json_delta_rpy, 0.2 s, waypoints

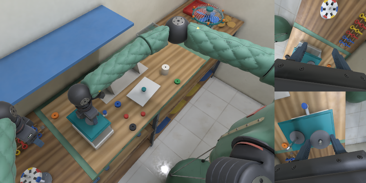R 647 408 228, 0 0 -100, -99 -15 0, 56. L 662 643 330, 0 0 -100, 92 40 0, 73. Base. Camera 206 489 1021, 43 -37 -82, -65 -76 0

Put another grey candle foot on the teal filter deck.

{"right": {"position": {"x": -0.6, "y": 0.0, "z": -34.2}, "grip": 0.43}, "left": {"position": {"x": 0.0, "y": 0.1, "z": 0.0}}}
